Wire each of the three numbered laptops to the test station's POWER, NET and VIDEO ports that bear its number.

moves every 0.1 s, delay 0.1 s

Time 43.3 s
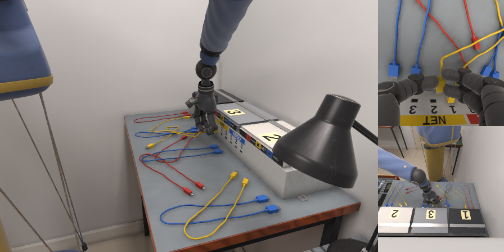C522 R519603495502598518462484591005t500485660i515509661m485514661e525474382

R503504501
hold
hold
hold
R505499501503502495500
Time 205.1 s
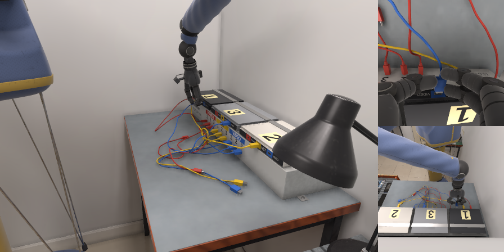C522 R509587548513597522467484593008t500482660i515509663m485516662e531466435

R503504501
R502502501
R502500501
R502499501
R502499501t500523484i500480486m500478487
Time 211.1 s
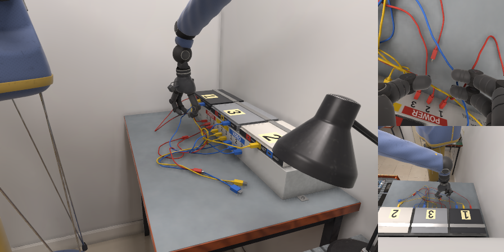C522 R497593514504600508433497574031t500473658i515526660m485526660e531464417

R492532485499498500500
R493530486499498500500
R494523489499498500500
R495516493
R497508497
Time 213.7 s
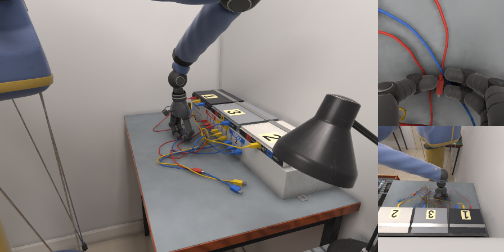C522 R494616508506600504446500584010t500482659i515514661m485515660e531478420

Ri500494500m500495500
Ri500494500m500495500
Ri500494499m500495500
Ri500493499m500500499
R499500499i500493499m500501500
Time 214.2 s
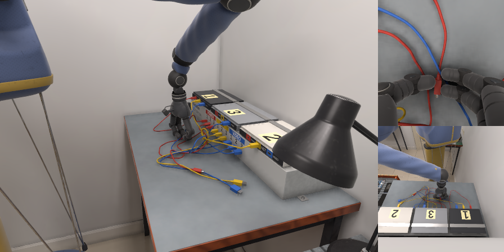C522 R494616508506600505446500584008t500479659i515509661m485510661e531478420

Rt500512495i500492495m500492496
Rt500521488i500485489m500485492
Rt500527482i500479484m500479487
Ri500478484
R498499500500500500500
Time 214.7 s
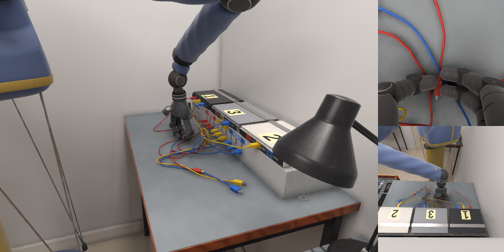C522 R494616508506600505446500584004t500482659i515507660m485509659e531478420

R499498499t500526482m500479487
R499494499i500479486
R499491500m500478487
R498491500
hold
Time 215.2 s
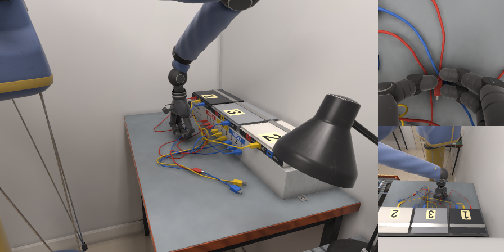C522 R494613508506600505446499584003t500483659i515507661m485509660e531477419

hold
Rt500527481i500478485m500477486
hold
R500493500
R501484500
R503470501500501501500e501482491
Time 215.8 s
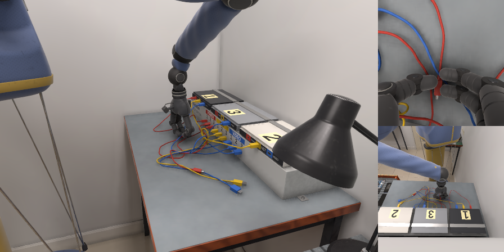C522 R494612508506600504446499584003t500483660i515507661m485509661e531476419

R507456501500502501500e501474487
R512448501499503502500e500472485
R518446502499505504500e499474483
R528458503498508506500
R539479504498512509500
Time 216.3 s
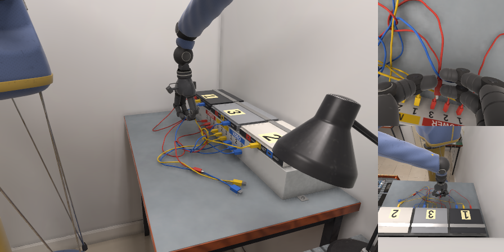C522 R500590508503600504450498586003t500483660i515507661m485509661e531463412

R539495504499512509500
R528504504499508506500
R512506502500504502500
R503503501500501500500
hold
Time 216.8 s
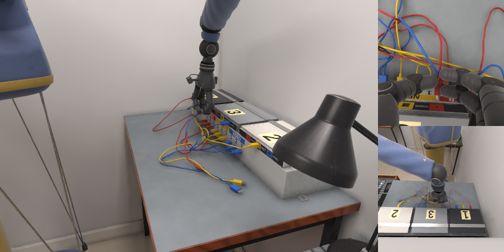C522 R516587510491600503465494593003t500483660i515507661m485509661e530463408

hold
hold
hold
R503499503498500501500
R507499505497500503500
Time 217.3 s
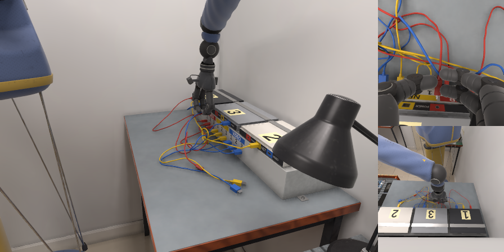C522 R516587510491600503464494593003t500483660i515507661m485509661e531463409

R510499507496501504500e502498517
R509499506496501504500e502497517
R507500505
R504501502
R503503500
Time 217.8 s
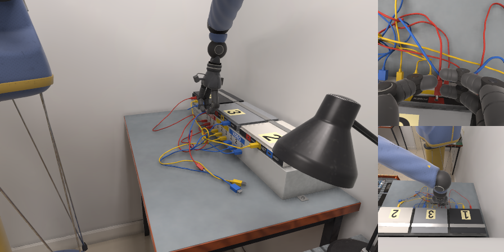C522 R521588513485599497465497594003t500483660i515507661m485509661e531462416

R502503501
R502501501
R501499501
R501498501t500525481i500487492m500472482
R501498502
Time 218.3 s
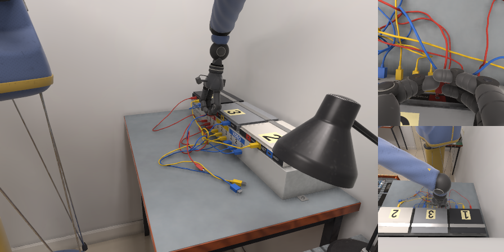C522 R522589513485599497465497594000t500487659i515497655m485512664e531463416

R502498502
R501498501m500470479
Rt500519487i500488493
Rt500516491m500477480
hold
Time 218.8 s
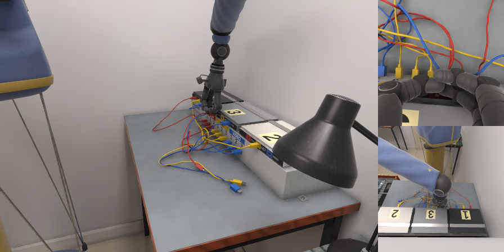C522 R523589514486599497465497594000t500494652i515497654m485505664e531463417

hold
hold
hold
hold
hold
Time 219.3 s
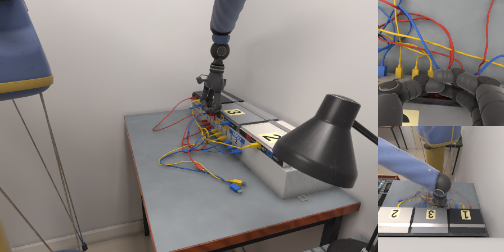C522 R523589514486599497465497594000t500495652i515498654m485504665e531463417

hold
R500498500
R502498501
R504498502
R504499502
hold
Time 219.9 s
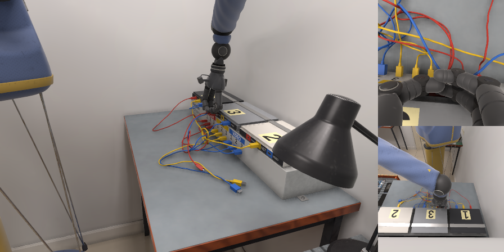C522 R524589514486599497465497594000t500495652i515498654m485504665e531463417

hold
R499497500i500487494m500481484
R497495500t500507496i500496499m500490489
R497494500t500492503i500513504m500508495
R496493500t500480507i500522505m500518497
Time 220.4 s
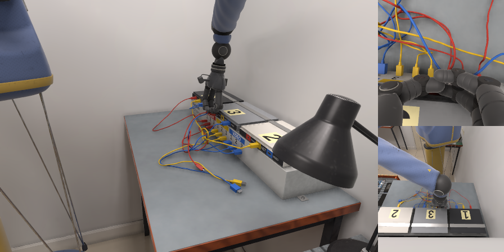C522 R524588514486599497465497594000t500494653i515499654m485504665e531462417

R496493499500500498500t500480507i500522506m500519497
R496493499501500496500t500487503i500518504m500515499
R497493499502500495500t500495500i500509502m500507499
R497492499503500494500m500502499
R497493499503500493500i500501500
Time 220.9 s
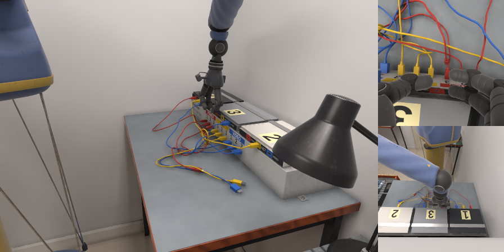C522 R524586514490600499465498594027t500475659i515523660m485524660e531461415

R496493499503500493500
R496494500503500494500
R497495500502500495500
R497497500
hold
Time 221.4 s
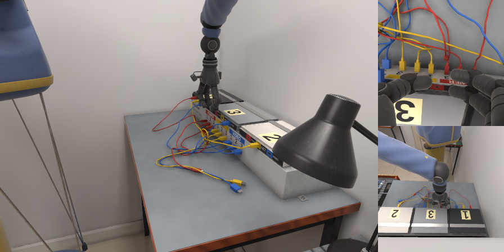C522 R523583514502600504465497593028t500474659i515524660m485525660e531460410

hold
R488499495500495500500t500502500i500499500m500499500e499499498
R477501489499490500500t500506497i500495498m500495498e500499495
R466502484498486501500t500503499i500498499m500498499e499501495
R462503483497485501500t500507497i500495498m500494498e501501497
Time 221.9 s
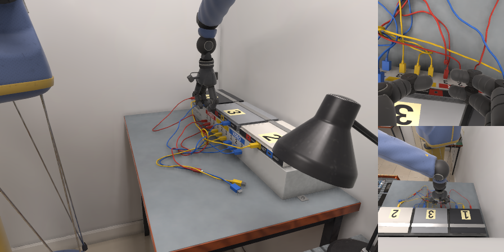C522 R517583511502600503456498590022t500477657i515522659m485522659e530459409

R463513483497487501500t500498502i500501501m500501501e500510500
R471516488498491501500e501509500
R478525490e501516501
R486522494500499500500e500511502
R491522495
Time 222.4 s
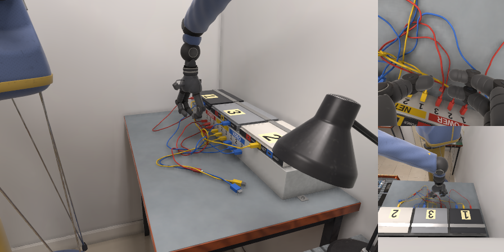C522 R502593503500600500441500581023t500476659i515522660m485522660e531464411

R496514499
R498509500
R498506500
hold
hold
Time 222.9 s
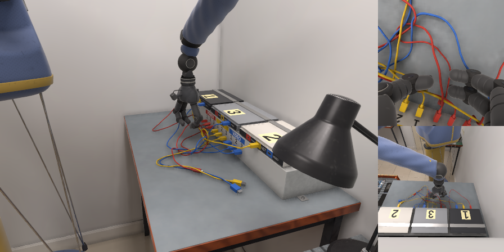C522 R500600503500600500441500581024t500476659i515522660m485522660e531467412

R499499500
hold
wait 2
Rt500506500i500495500m500495500
hold
Rm500495500
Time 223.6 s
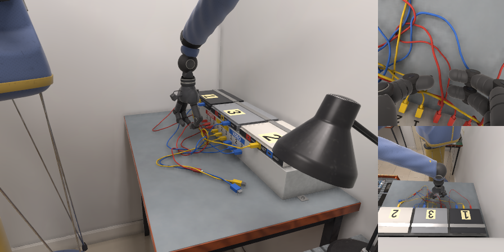C522 R501600503500600500441500581016t500480659i515519660m485519660e531467411

Rt500503500i500495500m500495500
Rt500503500m500495500
Rt500503500i500495500m500495500
Rt500504500i500495500m500495500
Rt500504500i500495500m500495500
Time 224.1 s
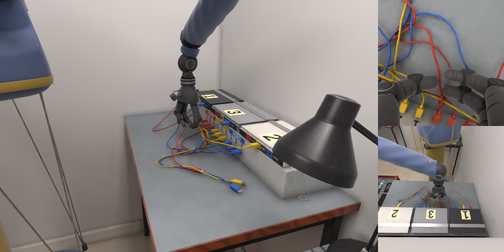C522 R501600503500600500441500581005t500485659i515513660m485512660e531467411

Rt500504499i500495500m500495500
Rt500504499i500495500m500495500
Rt500505500i500495500m500495500
Ri500495500m500494500
Rt500501499i500499500m500498499
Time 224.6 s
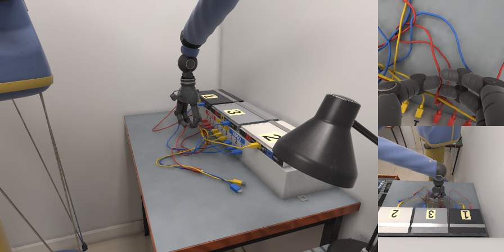C522 R501600503500600500441500581000t500489660i515507661m485508662e531467411

Rt500504497i500496498m500495497
Rt500508495i500494497m500493496
Rt500510494i500493496m500492495
R498494500
R498487500
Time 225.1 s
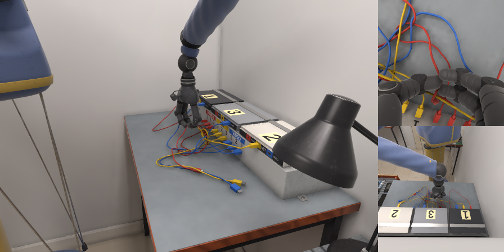C522 R501600503500600500441500581000t500490659i515506660m485506661e531467411

R497479499
R497472498t500508495
R494468496499497501500
R491466495499493501500e499482490
R485466494500487500500
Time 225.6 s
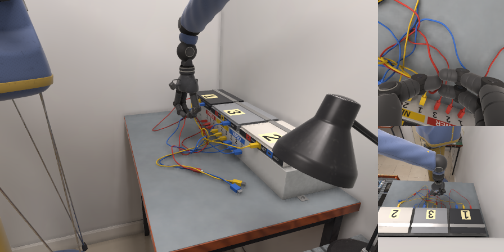C522 R499587501500600500439500579000t500490659i515506660m485506660e530463408

R481466493500481500500
R475470490499475500500
R470478488499470500500e499489496
R465487487499465500500e500493499
R463496487500463500500e500498501
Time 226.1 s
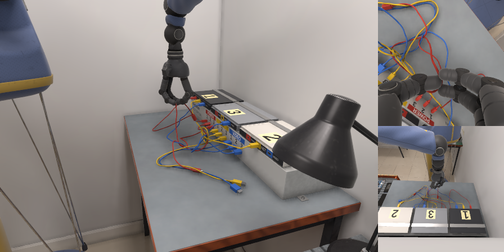C522 R485573495500600500408500539000t500490659i515506660m485506660e530453405

R463503487500464500500
R463507487499464500500
R466512489499467501500
R472516491500472501500e501511507
R479520493500476500500
